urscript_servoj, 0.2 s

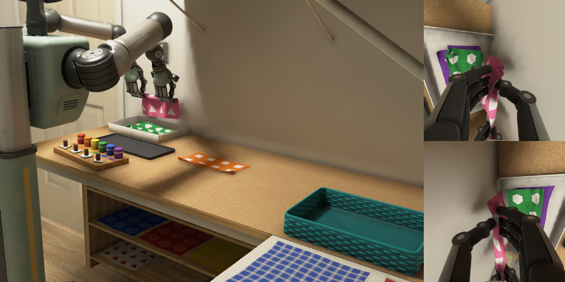R joints 112 0 -120 65 -62 8 -19, 734 -17 950, 44 -3 -90, -90 6 -44, 0, tips 0 -6 143, 23 13 147, 0 12 147, -23 12 146. L joints 113 22 -119 77 -58 4 -37, 740 151 950, 44 -3 -90, 89 -7 45, 0, tips 0 6 143, 23 -13 147, 0 -12 147, -23 -12 147. Torso joints 649. Base. Camera -978 -1274 1373, 82 50 -28, 52 -85 3
servoj([1.9625, 0.0057, -2.1025, 1.1263, -1.0827, 0.1451, -0.3313]) # right
rq_move(255) # right
set_thumb([0.000, -0.006, 0.143]) # right
set_index([0.023, 0.013, 0.147]) # right
set_middle([0.000, 0.012, 0.147]) # right
set_ring([-0.023, 0.012, 0.146]) # right
servoj([1.9709, 0.3797, -2.0738, 1.3436, -1.0172, 0.0706, -0.6413]) # left
rq_move(255) # left
set_thumb([0.000, 0.006, 0.143]) # left
set_index([0.023, -0.013, 0.147]) # left
set_middle([0.000, -0.012, 0.147]) # left
set_ring([-0.023, -0.012, 0.147]) # left
set_torso([0.649])
set_base([0.000, 0.000, 0.0000])

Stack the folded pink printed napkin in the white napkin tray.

servoj([1.9326, -0.0090, -2.1212, 1.0835, -1.0545, 0.1277, -0.3477]) # right
set_thumb([0.000, 0.001, 0.139]) # right
set_middle([0.000, 0.003, 0.144]) # right
set_ring([-0.023, 0.013, 0.147]) # right
servoj([1.9417, 0.3640, -2.0819, 1.3045, -0.9846, 0.0532, -0.6567]) # left
set_thumb([0.000, -0.002, 0.140]) # left
set_middle([0.000, -0.004, 0.144]) # left
set_ring([-0.023, -0.013, 0.147]) # left
set_base([0.000, 0.000, 0.0003])
